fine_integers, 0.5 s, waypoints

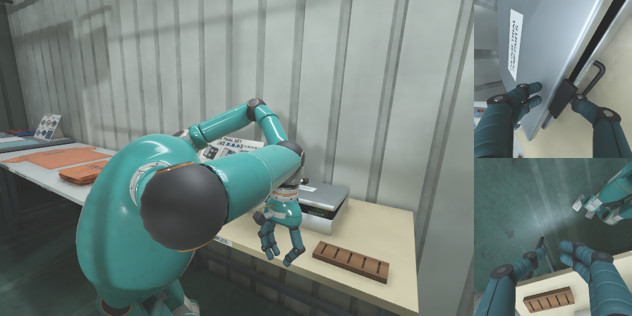R 330 -298 151, 0 0 -100, -58 82 0, 22, tips 0 -20 145, 12 18 146, -12 19 146. L 459 126 121, 17 64 -75, -21 -72 -66, 35, tips 0 27 146, 12 -25 147, -12 -25 146. Base. Camera 177 -792 511, 10 96 -25, 100 -10 1
32990,-29775,15059,9515,-29910,-29,2150,0,-2006,14535,1151,1825,14646,-1152,1884,14640,45945,12610,12075,-24014,3319,-1144,3451,0,2664,14589,1151,-2492,14658,-1152,-2502,14625,0,0,0

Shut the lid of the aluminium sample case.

32986,-29762,15079,9515,-29914,-28,2190,0,-2016,14533,1152,1839,14638,-1152,1918,14634,45876,12485,8504,-24038,3312,-1169,3177,0,2368,14491,1151,-2564,14645,-1151,-2518,14706,-2,6,-2
